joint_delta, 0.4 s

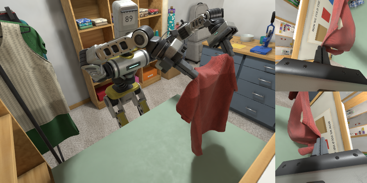R joints 135 24 -112 55 -55 55 -73, 642 -126 1266, 72 42 -56, 61 0 79, 2. L joints 132 24 -105 55 -64 58 -68, 642 116 1265, 73 -39 -57, -61 0 -79, 2. Torso joints 323. Base. Camera 895 -536 1523, -67 47 -57, 61 79 -7

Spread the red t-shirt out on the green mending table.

R436468516423486448442498 L438467518416491445426498
